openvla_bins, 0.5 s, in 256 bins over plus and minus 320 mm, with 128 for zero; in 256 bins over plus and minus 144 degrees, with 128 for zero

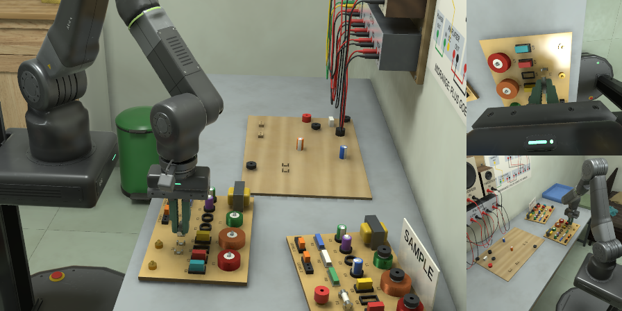R -101 134 1200, -1 89 46, -100 -4 5, 9. Base. Camera 735, 1 -89 -46

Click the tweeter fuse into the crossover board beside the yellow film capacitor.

127 137 131 128 128 128 16 128 128 128
